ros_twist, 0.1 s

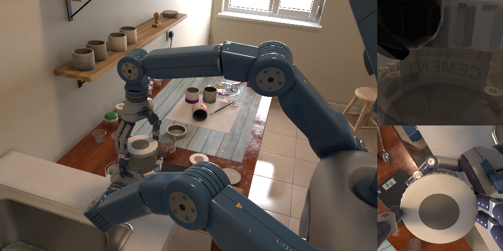R 627 -136 303, -1 -2 -100, 47 88 -2, 89, tips 0 -55 146, 12 50 147, -12 51 147. L 631 -167 229, 0 -100 0, -100 0 0, 66, tips 0 49 144, 12 -33 146, -12 -35 146. Camera 293 522 832, 24 -81 -53, -95 -32 5

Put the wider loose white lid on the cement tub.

right_twist: {linear: {x: 0.004, y: -0.001, z: -0.015}, angular: {x: -0.04, y: -0.02, z: -0.05}}
right_gripper: {position: 0.074}
right_thumb: {thumb_x: 0.000, thumb_y: 0.000, thumb_z: 0.000}
right_index: {index_x: 0.000, index_y: 0.000, index_z: 0.000}
right_middle: {middle_x: 0.000, middle_y: 0.000, middle_z: 0.000}
left_twist: {linear: {x: 0.000, y: 0.000, z: 0.000}, angular: {x: 0.00, y: 0.00, z: 0.00}}
left_gripper: {position: 0.051}
left_thumb: {thumb_x: 0.000, thumb_y: 0.000, thumb_z: 0.000}
left_index: {index_x: 0.000, index_y: 0.000, index_z: 0.000}
left_middle: {middle_x: 0.000, middle_y: 0.000, middle_z: 0.000}
